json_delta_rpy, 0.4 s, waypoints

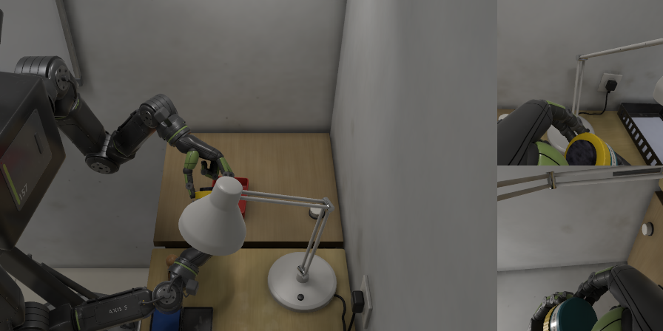R 445 99 230, -22 75 63, 81 50 -31, 50, tips 14 14 124, 23 80 125, 6 79 125, -10 43 56, -22 42 51. L 438 123 251, 22 -73 -64, -96 -28 -2, 52, tips 15 -12 124, 24 -79 125, 6 -80 125, -10 -43 56, -22 -42 51. Base. Camera 709 -766 1281, -14 69 -71, 98 19 0

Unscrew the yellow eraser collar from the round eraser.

{"right": {"position": {"x": 0.0, "y": 0.0, "z": -0.1}, "rotation": {"roll": 0.2, "pitch": -0.3, "yaw": -0.4}, "grip": 0.37, "thumb": {"thumb_x": 2.8, "thumb_y": 26.0, "thumb_z": -5.0}, "index": {"index_x": -2.0, "index_y": -14.2, "index_z": -2.1}, "middle": {"middle_x": 0.7, "middle_y": -11.7, "middle_z": -2.5}, "ring": {"ring_x": -0.1, "ring_y": 0.2, "ring_z": -0.1}, "little": {"little_x": 0.9, "little_y": -1.4, "little_z": 1.3}}, "left": {"position": {"x": -0.3, "y": -0.4, "z": 0.2}, "rotation": {"roll": 0.0, "pitch": 1.0, "yaw": 0.4}, "grip": 0.66, "thumb": {"thumb_x": -0.7, "thumb_y": 6.9, "thumb_z": 0.0}, "index": {"index_x": 0.2, "index_y": -7.5, "index_z": 0.0}, "middle": {"middle_x": 0.3, "middle_y": -7.5, "middle_z": 0.1}, "ring": {"ring_x": 0.0, "ring_y": 1.0, "ring_z": 1.1}, "little": {"little_x": 0.8, "little_y": 1.3, "little_z": 1.1}}, "base": {"forward": -0.3, "left": 0.8, "turn_left": 0.0}}
